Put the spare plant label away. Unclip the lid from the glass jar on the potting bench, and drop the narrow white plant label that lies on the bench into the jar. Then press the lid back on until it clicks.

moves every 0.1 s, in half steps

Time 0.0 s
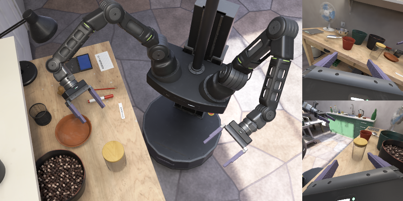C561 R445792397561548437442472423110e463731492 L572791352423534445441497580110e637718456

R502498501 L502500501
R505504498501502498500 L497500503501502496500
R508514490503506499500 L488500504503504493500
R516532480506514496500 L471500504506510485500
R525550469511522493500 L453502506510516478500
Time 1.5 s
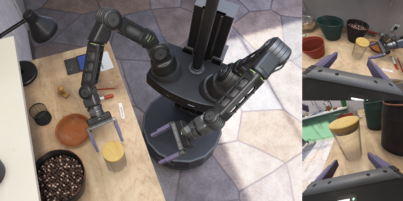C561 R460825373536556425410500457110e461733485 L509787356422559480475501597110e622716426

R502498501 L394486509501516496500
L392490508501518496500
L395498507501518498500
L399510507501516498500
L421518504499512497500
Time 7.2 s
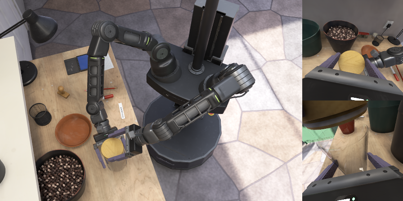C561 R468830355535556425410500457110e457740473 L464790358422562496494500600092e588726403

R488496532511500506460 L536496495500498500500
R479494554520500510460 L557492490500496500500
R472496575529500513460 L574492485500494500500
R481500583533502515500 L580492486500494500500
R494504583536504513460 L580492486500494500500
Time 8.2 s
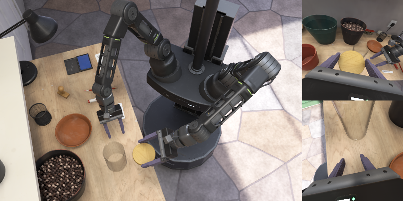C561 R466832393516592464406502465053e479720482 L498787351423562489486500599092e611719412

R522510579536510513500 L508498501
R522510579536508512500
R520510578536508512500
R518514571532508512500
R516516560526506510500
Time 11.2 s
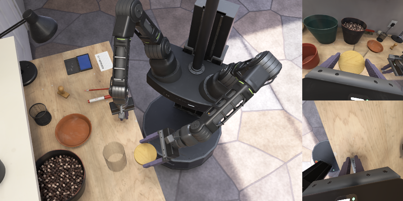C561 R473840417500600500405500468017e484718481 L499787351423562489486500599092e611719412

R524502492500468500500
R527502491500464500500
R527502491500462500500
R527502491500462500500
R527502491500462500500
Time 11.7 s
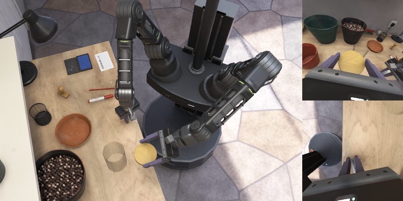C561 R480840413500600500421500439017e484718479 L499787351423562489486500599092e611719412

R525502490500460500500
R525502490500460500500
R527502491500462500500
R527502491500462500500
R525502490500462500500e493506489
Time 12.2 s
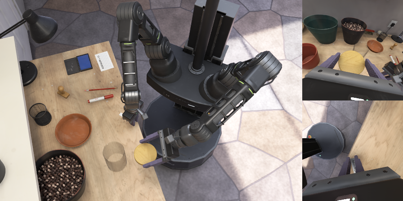C561 R487840410500600500448500414017e485718476 L499787351423562489485500599092e611719412

R525502490500462500500
R525502490500462500500
R527502491500460500500
R527502491500460500500
R527502491500462500500
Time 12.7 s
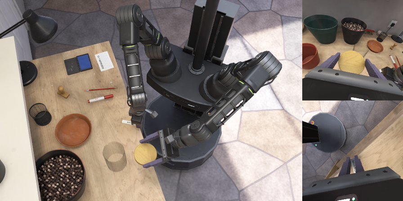C561 R493840407500600500482500402017e484719473 L499787351423562489485500599092e611719413

R527502491500462500500
R527502491500464500500
R522502493500474500500
R514502497500482500510
R507500498500490500506
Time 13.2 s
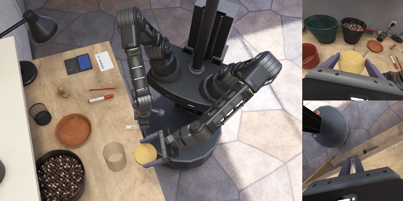C561 R499840405499600500507500400017e485720470 L499787351423562489486500599092e611719413

hold
hold
hold
R501504503
R501510503
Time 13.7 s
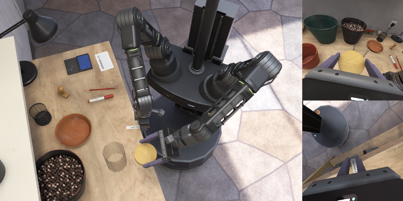C561 R499841405500600500507500400023e485720470 L499787351423562489486500599092e611719413

R499508502
hold
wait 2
R502500501500500500491
hold
hold
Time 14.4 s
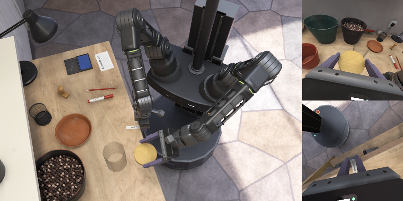C561 R499842405500600500507500400023e484720469 L499787351423562489486500599092e611719413

R501498503
hold
hold
R499490502
R497474501
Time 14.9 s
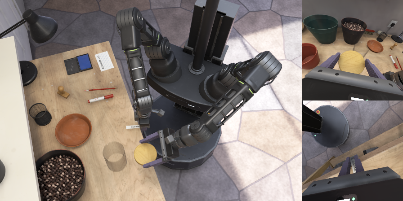C561 R499841405500600500507500400017e485720470 L499787351423562489486500599092e611719413

R475466493
R439468479
R422466468500504496500
R426456459495510490500
R448446457491518484500
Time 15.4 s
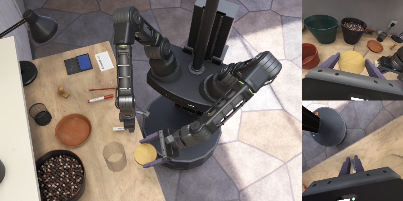C561 R482830397505600497502497400017e482721472 L499787350423562489485500599092e611719413

R473440458491524479500
R492438459490526477500
R498438459490526477500
R496438460490526477500
R496440460488526476500
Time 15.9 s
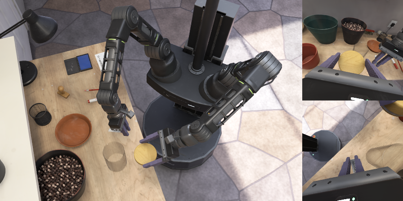C561 R479813385525596484476491403017e480721474 L499787351423562489486500599092e611719413

R496440460488526476500
R498438461490526477500
R496438460490526477500
R497438458488526476500
R495438457488528476500
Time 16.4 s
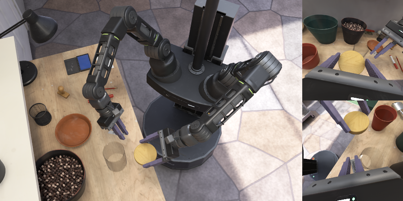C561 R478796373540586467450489414017e478722475 L499787351423562489486500599092e611719413

R493440457490528477500
R492446452490526477500
R491452450488526476500
R489464444488526476500
R487478437488526476500
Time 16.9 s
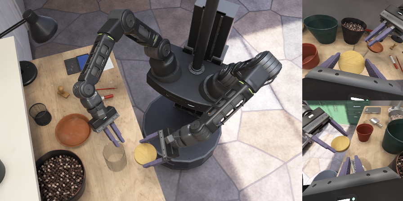C561 R476784360546573450430495429017e476724473 L499787351423562489485500599092e611719413

R489488444491522479500
R491494460492516486500
R496496477494508493500
R500498494497504497500
hold
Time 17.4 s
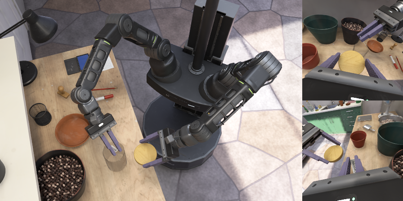C561 R474783350547564440421500438017e474726469 L499787351423562489486500599092e611719413

R501498503
hold
R501508503
R500526506
R497544507
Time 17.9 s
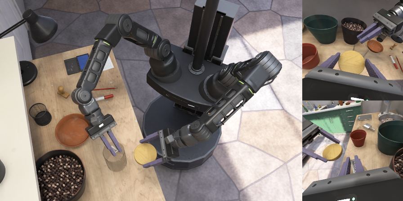C561 R473786351547564440421500438017e473727469 L499787351423562489486500599092e611719413

R497556507
R498558506
R499548504e482514495
R501530503500500500511
hold
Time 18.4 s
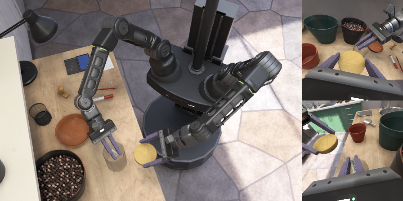C561 R472799352548564440421500438017e470729468 L499787351423562489486500599092e611719413

hold
hold
hold
R502498501
hold
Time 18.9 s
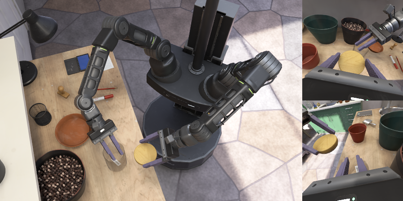C561 R473799352547564440421500438028e470729468 L499787351423562489486500599092e611719413

hold
hold
hold
hold
hold
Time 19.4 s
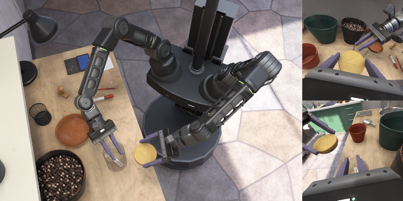C561 R473799352547564440421500438028e470729468 L499787351423562489486500599092e611719413

R501496503500500500503 L499498502
R501484503 L485500505500502500500
R497470507 L468500511
R479464533 L442502517500504500500
R460464562500502500500 L419502521499506502500
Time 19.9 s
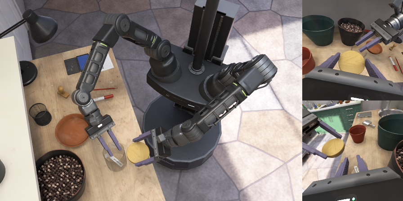C561 R469793356547564439421500439031e471728471 L489788353423563491488500599092e607720410

R448468576500504500500 L407504525499508502500
R444472581500504500500 L407504525499506502500
R444476579500504500500 L415508521500506500500
R450478575500504500500 L427514517498506499500
R464484557 L457520512
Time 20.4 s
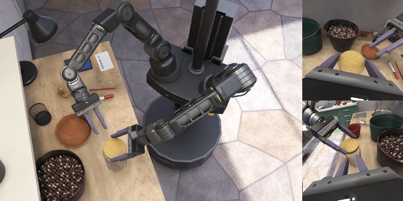C561 R454786377544564437418499442031e475722484 L465791358423563496495500600092e590726404

R478488536 L485522505499500502500
R492494516502500501500 L502514501
hold
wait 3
L502498501
R504498501
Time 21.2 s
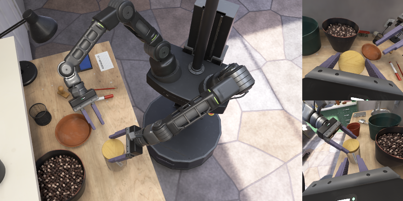C561 R452785380544565438418500442031e475722486 L465794358422563495494500600092e588727402

hold
R504498501
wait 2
L504506501
L504514501
L502518501
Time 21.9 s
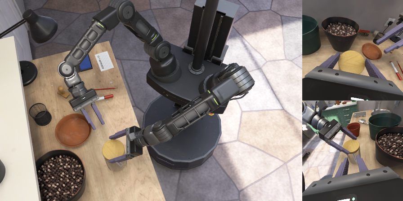C561 R452785380544565438418500442031e475722486 L465796358422563495494500600092e588727402

L502516501500500500518
L504508501
hold
L503500503
hold
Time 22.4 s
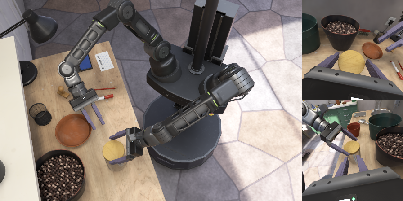C561 R452785380544565438418500442031e475722486 L465798358422563496494500600104e588728401

L502498501
hold
hold
R504498500 L504496501
R512498490 L513490501
R523498474 L523480502e523494500
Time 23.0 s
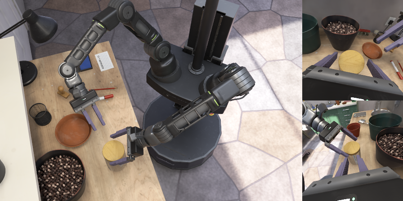C561 R453785378544565438418500442031e475722486 L466797358422563495494500600110e588728401

R538500450 L540462502e537484510
R551502432 L554450503
R555508427 L558438505
R551516432 L554438503
R539528448 L540452502
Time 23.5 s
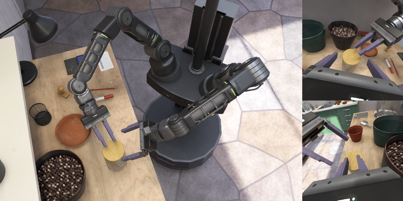C561 R466789360544565438419500442031e473724477 L479783359422562495494500600110e600721408

R525536467 L523470502
R515536482 L510484502
R509532493502500501500
R504528500503500503500
R501528503503500503500
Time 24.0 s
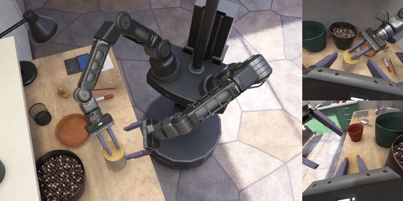C561 R469795356544565438419499442031e472726473 L481780359422563495494500600110e603720410

R500538504506500502500
R499544504507500503500 L500500500
R499546504
R498544506
R498534506506500502500
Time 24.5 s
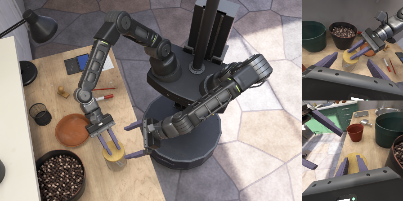C561 R469796356544565438418499442031e471727472 L482780360422563495494500600110e602720409

R498520506504500501540
R498502506502500501540
R496480511503500499540
R485456529500500500540
R474440546499500502540
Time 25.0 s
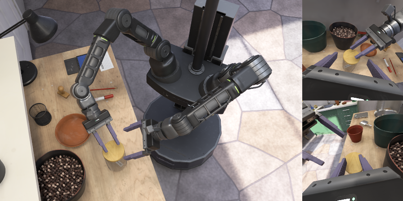C561 R466790360544564437418500442051e473725475 L481780359422563496494500600110e602720410

R469440553500500500540
R469446548500500500540
R476460536500498500540
R485474522500498500537
R496488511
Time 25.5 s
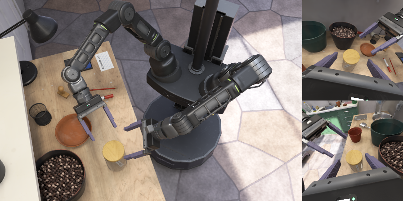C561 R459779370544564437418500442096e476722482 L481780359422563496494500600110e603720410

hold
hold
R502498501
hold
hold
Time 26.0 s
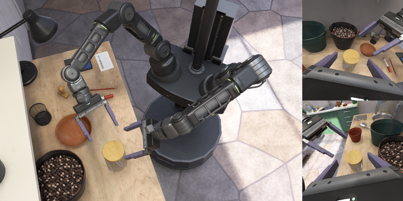C561 R459778370545564437419500442110e476722482 L481780359422563496494500600110e603720410

hold
hold
hold
hold
hold
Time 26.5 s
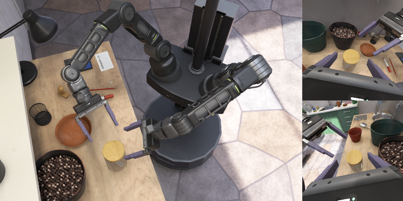C561 R459778370545564437419500442110e476722482 L481780359422563496494500600110e603720410

done
